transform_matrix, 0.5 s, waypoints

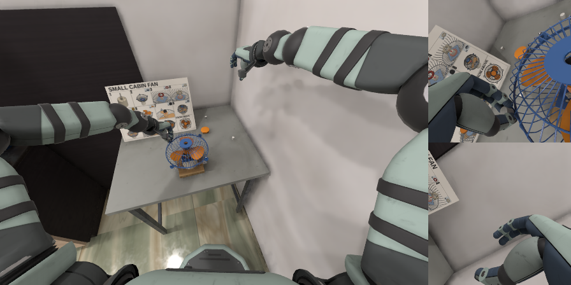R 685 -73 400, 46 9 -88, 78 44 45, 48, tips 13 8 105, 20 69 105, 5 69 105, -9 34 55. L 573 215 147, -1 -8 -100, -98 21 0, 7, tips 13 -27 104, 20 -44 105, 5 -49 105, -8 -36 47. Base. Camera 133 2 622, 66 1 -75, 2 -100 0
right matrix: -0.429 0.780 0.456 0.685 0.895 0.437 0.094 -0.073 -0.126 0.449 -0.885 0.400; gripper: 0.048; thumb: 0.013 0.008 0.105; index: 0.020 0.069 0.105; middle: 0.005 0.069 0.105; ring: -0.009 0.034 0.055
left matrix: -0.205 -0.979 -0.012 0.573 -0.976 0.205 -0.076 0.215 0.076 -0.004 -0.997 0.147; gripper: 0.007; thumb: 0.013 -0.027 0.104; index: 0.020 -0.044 0.105; middle: 0.005 -0.049 0.105; ring: -0.008 -0.036 0.047
base: 0.000 0.000 0.000

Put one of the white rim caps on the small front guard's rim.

right matrix: -0.429 0.780 0.456 0.685 0.895 0.436 0.094 -0.073 -0.126 0.449 -0.885 0.400; gripper: 0.049
left matrix: -0.205 -0.979 -0.014 0.572 -0.976 0.206 -0.076 0.215 0.077 -0.002 -0.997 0.145; gripper: 0.017; thumb: 0.013 -0.023 0.104; index: 0.020 -0.050 0.105; middle: 0.006 -0.053 0.105
